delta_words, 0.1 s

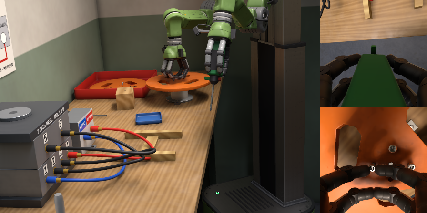R 28 522 2032, -3 100 -8, 82 7 56, 5, tips 18 -12 131, 18 9 131, -18 6 129, -18 -6 129. L 147 366 1510, -20 91 -38, 27 42 87, 35, tips 18 25 146, 18 -26 146, -18 -25 146, -18 24 146. Base. Camera 617, -2 30 95, 100 7 0

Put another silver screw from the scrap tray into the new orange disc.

R down 2 tipaway 0 close 1t500499500i500501500m500501500r500499500 L up 1 close 15t499465483i503549471m503548471r503453471 B500500500
